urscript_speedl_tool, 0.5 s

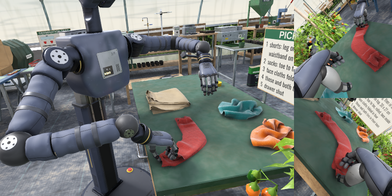R 20 479 587, 12 99 6, 88 -13 45, 23, tips 15 27 125, 21 65 125, 4 65 125, -13 64 122, -27 68 109. L 251 353 892, 0 100 -9, 5 9 99, 61, tips 15 -9 124, 21 -85 125, 4 -85 125, -13 -85 122, -27 -87 109. Base. Camera 1317, -3 38 92, 100 9 0

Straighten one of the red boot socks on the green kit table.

speedl(in_tool([0.000, 0.012, 0.001, -0.08, -0.01, 0.00]), a=5) # right
rq_move(241) # right
set_thumb([0.001, 0.012, 0.000]) # right
set_index([0.000, -0.017, 0.000]) # right
set_middle([0.000, -0.015, 0.000]) # right
set_ring([0.000, -0.018, 0.000]) # right
set_little([0.000, -0.016, 0.000]) # right
speedl(in_tool([0.000, 0.000, 0.000, 0.00, 0.00, 0.00]), a=5) # left
rq_move(93) # left
set_thumb([0.000, 0.000, 0.000]) # left
set_index([0.000, 0.000, 0.000]) # left
set_middle([0.000, 0.000, 0.000]) # left
set_ring([0.000, 0.000, 0.000]) # left
set_little([0.000, 0.000, 0.000]) # left
set_base([0.000, 0.000, 0.000])
